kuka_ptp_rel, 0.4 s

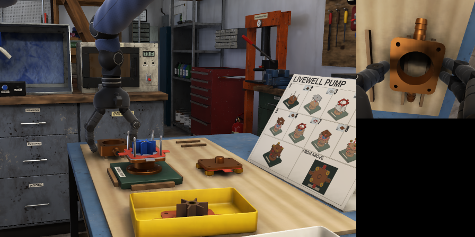R joints 107 -9 -110 100 -65 13 26, 575 285 44, 0 0 -100, -99 12 0, 99, tips 0 -62 177, 15 60 178, -15 60 178. Torso joints 657. Base. Camera 152 -927 331, 47 87 -16, 88 -47 1

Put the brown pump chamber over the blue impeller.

PTP_REL {A1 -0.41, A2 -0.10, A3 -0.34, A4 -0.21, A5 0.18, A6 -0.35, A7 -0.15}
GRIP(99.8)
